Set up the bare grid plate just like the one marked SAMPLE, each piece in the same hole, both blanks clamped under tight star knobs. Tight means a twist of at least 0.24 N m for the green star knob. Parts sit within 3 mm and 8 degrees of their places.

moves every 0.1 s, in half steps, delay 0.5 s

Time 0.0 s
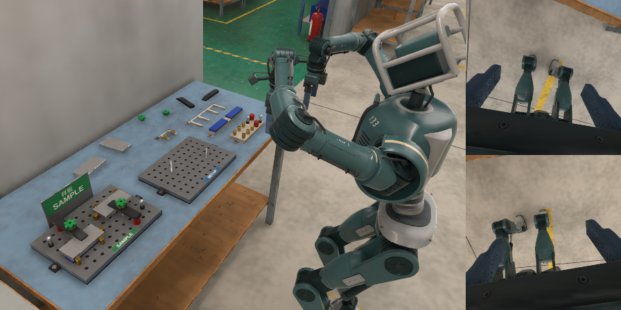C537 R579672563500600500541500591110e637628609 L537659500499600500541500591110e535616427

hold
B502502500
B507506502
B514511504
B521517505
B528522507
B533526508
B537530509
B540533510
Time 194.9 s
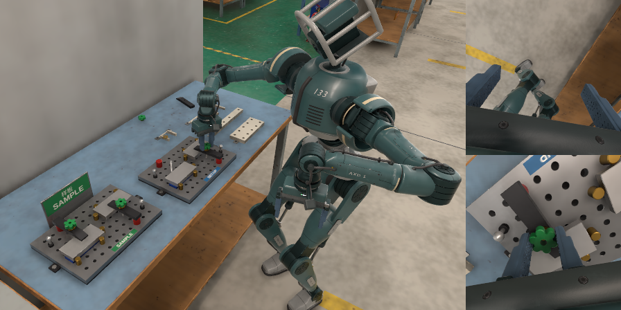C537 R481720549500600500421500438033e491676623 L551692427500600500405500530110e624643414

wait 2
R501500502500502500511
R501496502
R501482502
R498466507
R489450536
R482460568500500500500
R475478590
R470490602500498500500
R469498604500496500500
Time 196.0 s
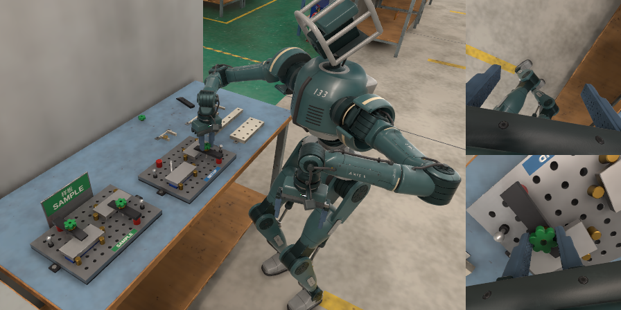C537 R481720549500600500421500439033e491676623 L551692427500600500405500530110e624643414

R469502604
R470504606
R470506606500498500500
R469508604
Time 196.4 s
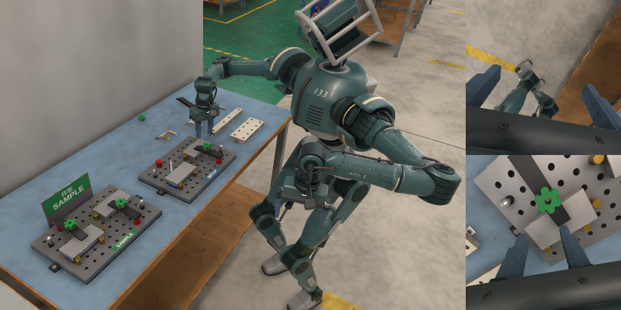C537 R478711562500600500420500439044e495670634 L551692427500600500405500530110e624643414

R469510604502498499500
R470512606502498499500
R469514604500498500500
R472516606500498500500
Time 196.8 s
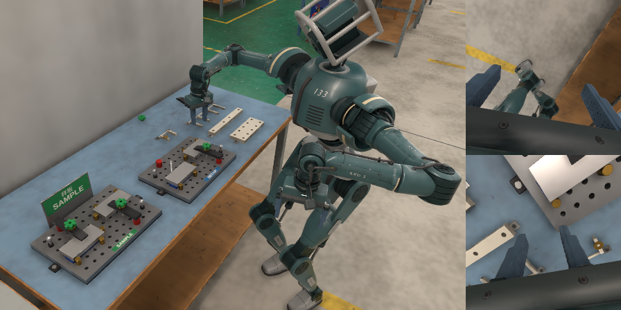C537 R471711586500600499422500438044e508661651 L551692427500600500405500530110e624643414

R471516604501498502500
R471516604501498502500
R471518604
R471522604502498499500
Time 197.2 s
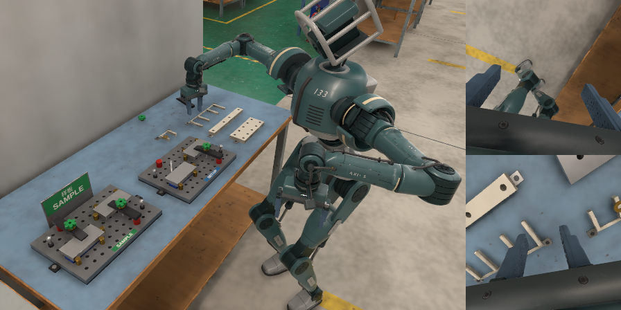C537 R464714609500600500423500437044e519652659 L551692427500600500405500530110e624643414

R470524602502496499500
R470528600
R471532597501498502500
R476542587501498502500
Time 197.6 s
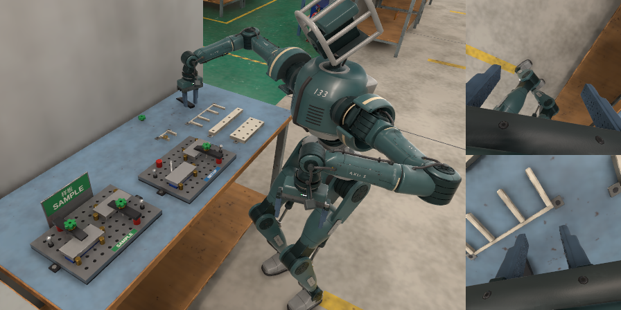C537 R458717632500600499424500435044e525647662 L551692427500600500405500530110e624643414

R480548571
R488536538
R495518510
hold
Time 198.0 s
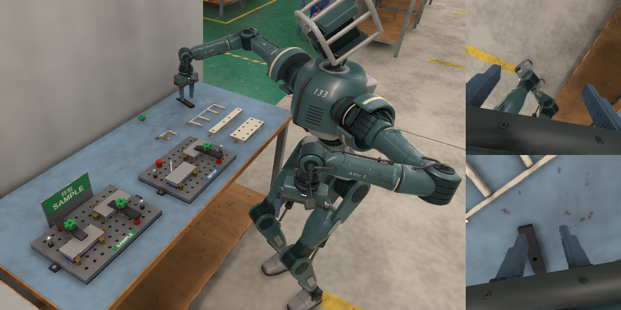C537 R451722654501600500425500434044e523648662 L551692427500600500405500530110e624643414

hold
hold
hold
R503506501500500500497
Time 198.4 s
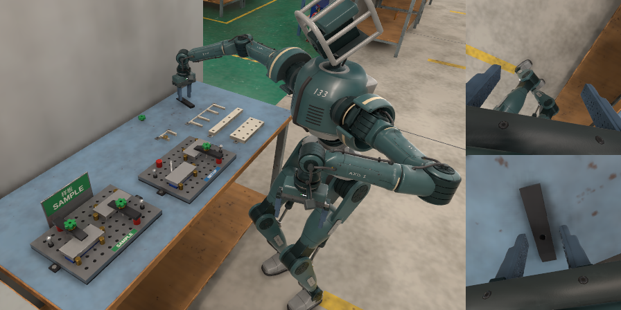C537 R447731670500600499425500433044e518655659 L551691427500600500405500530110e624643414

R505512502
R505516502
R502518499500502500500
R499516498
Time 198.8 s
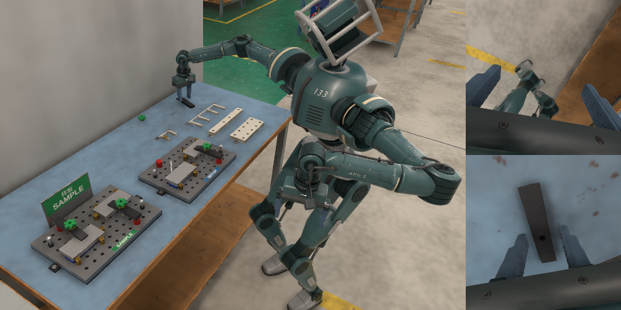C537 R447732669500600500425500433044e518655659 L551692427500600500405500530110e624643414

R500512500
R500506500
R500504500
hold
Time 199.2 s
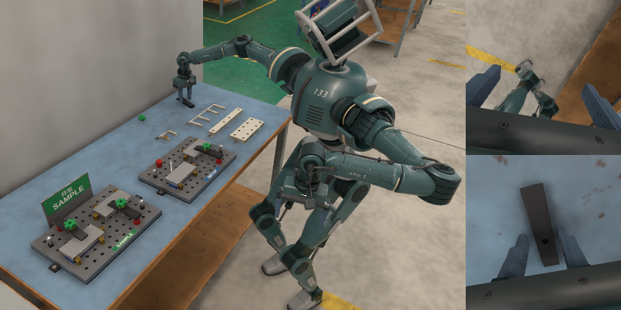C537 R448734670500600500425500433041e518655659 L551692427500600500405500530110e624643414

hold
hold
R500500500500500500460
hold
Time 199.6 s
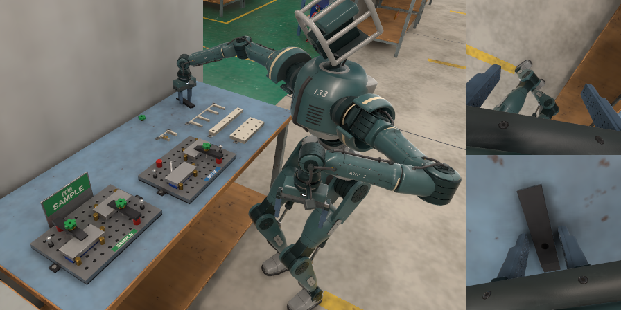C537 R448737670500600500425500434041e517656658 L551692427500600500405500530110e624643414

hold
hold
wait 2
R500490500
R500474500
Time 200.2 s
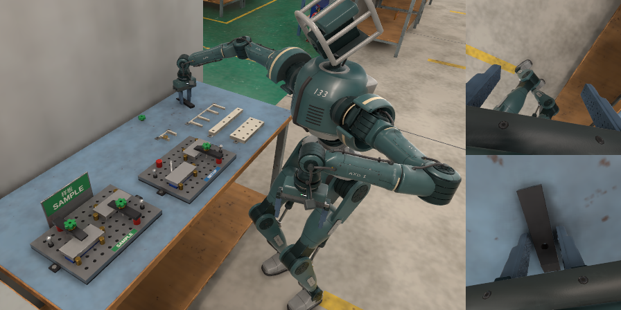C537 R448737670500600500425500434031e517656658 L551692427500600500405500530110e624643414

R499456485500488500500
R499444456500470500500
R500446428500452500500
R501456413500440500500
R500464404500434500500
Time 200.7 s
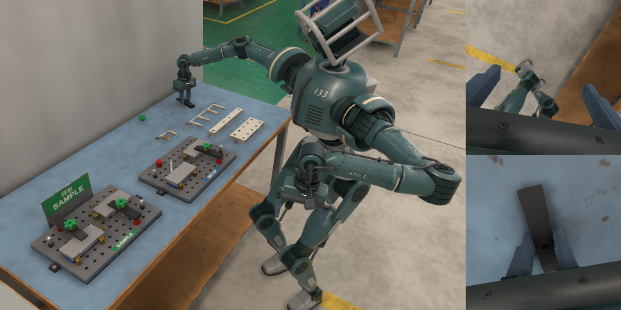C537 R448736670500600500425500434026e517656658 L551692427500600500405500530110e624643414

R499470403499434498500
R499476403499434498500
R499478403498434501500
R501478402498434501500
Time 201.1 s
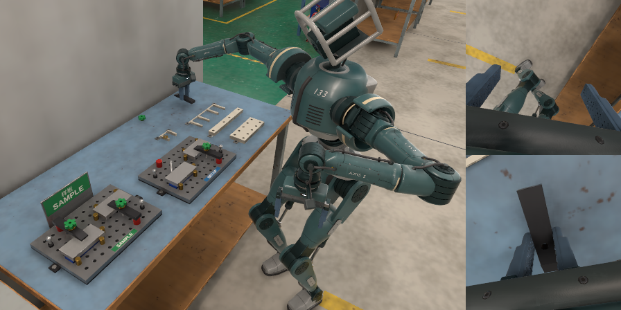C537 R448726661500600500441500420026e520652660 L551691427500600500405500530110e624643414

R501480402500434500500e471518483
R499482403500434500500
R497482403500434500500
R501486402499432498500
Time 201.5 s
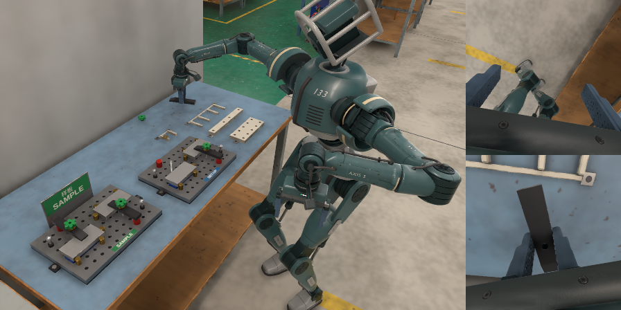C537 R448720640500600501487501401026e519653659 L551691427500600500405500530110e624643414

R501486402497434499500
R501486402498434501500
R499486403500434500500
R499488403500434500500
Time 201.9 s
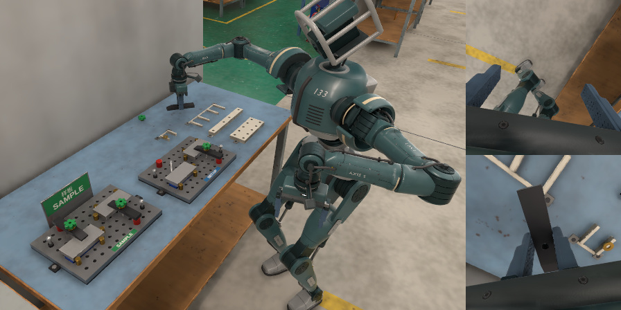C537 R447716619500600500537500407026e513657655 L551691427500600500405500530110e624643414

R502490404500434500500
R501490402498434501500e460508440
R501490402498434501500
R500490404500434500500
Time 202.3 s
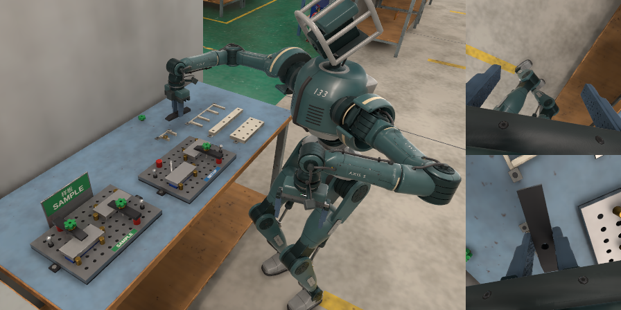C537 R448713597500600500578500438026e504663647 L551692427500600500405500530110e624643414

R501494402500434500500
R502496404500434500500
R502496404500432500500
R499498403498434501500
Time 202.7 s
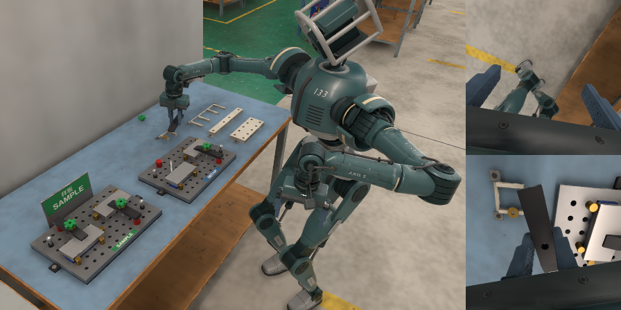C537 R448711576500600500599500484026e494666634 L551691427500600500405500530110e624643414

R499504403498434501500
R502514410498438501500
R501526419499444503500
R501528442501460502500
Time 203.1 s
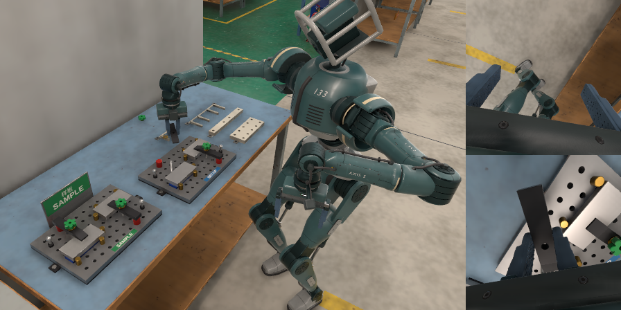C537 R448710554501600500594499534026e486668617 L551692427500600500405500530110e624643414

R501520474500482500500
R499510496
hold
hold
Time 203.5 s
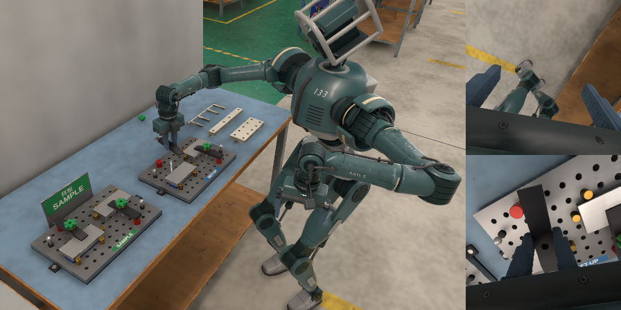C537 R448711533501600500566500575026e482667599 L551692427500600500405500530110e624643414

hold
hold
R500500500
R497502499
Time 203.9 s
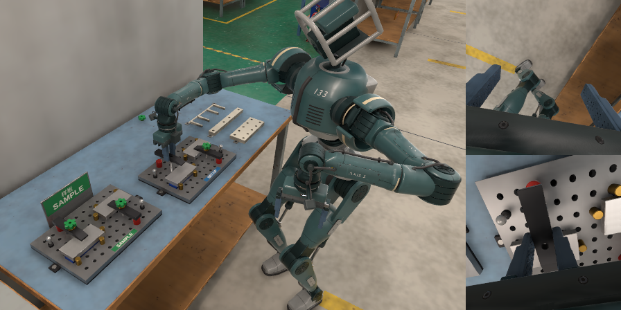C537 R448716526501600500551500586026e482669592 L551692427500600500405500530110e624643414

R497506499
R500508500
R500508500
R500508500
R500508500
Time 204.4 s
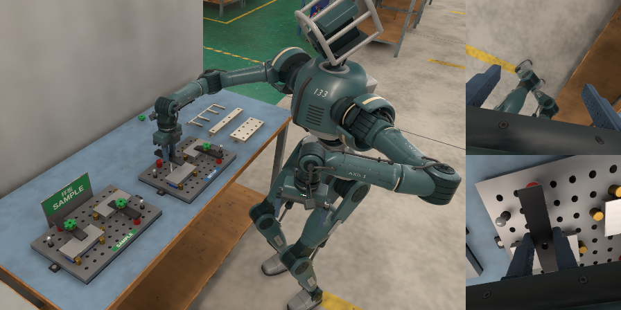C537 R448717526501600500551500586026e482669592 L551692427500600500405500530110e624643414

R500508500
R500508500
R500508500
R500508500
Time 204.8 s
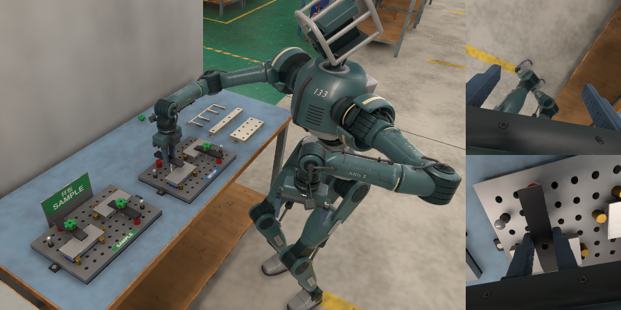C537 R447719526501600500551500586026e483669592 L551692427500600500405500530110e624643414

R500508500
R500508500
R502508499
R502508499
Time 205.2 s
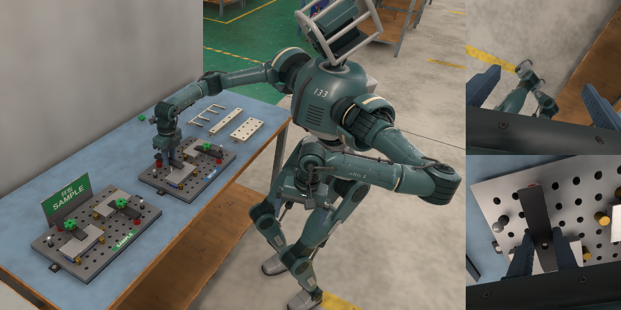C537 R447721526501600500551500586026e483670592 L551692427500600500405500530110e624643414

R500508500
R500504500
hold
hold
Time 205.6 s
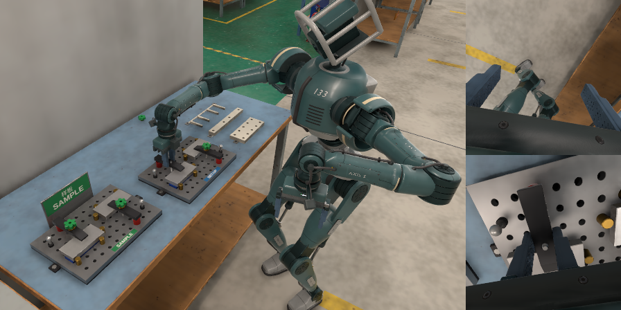C537 R447724526501600500551500586026e483671592 L551692427500600500405500530110e624643414

R500502500500500500511
R500498500
R500484500
R499468504
R496458529
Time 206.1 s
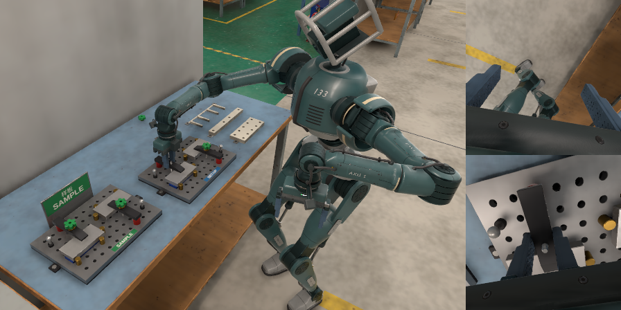C537 R447725526500600500551500586026e483672591 L551691427500600500405500530110e624643414

R488456557
R481472583
R479492597
R479508603
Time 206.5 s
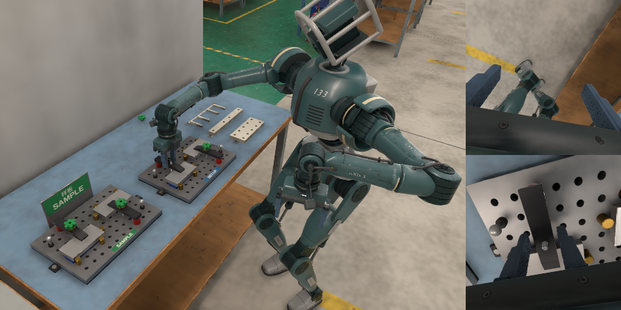C537 R447723526500600500551500586037e483671591 L551692427500600500405500530110e624643414

R479516603
R479522601
R479526601
R478532599
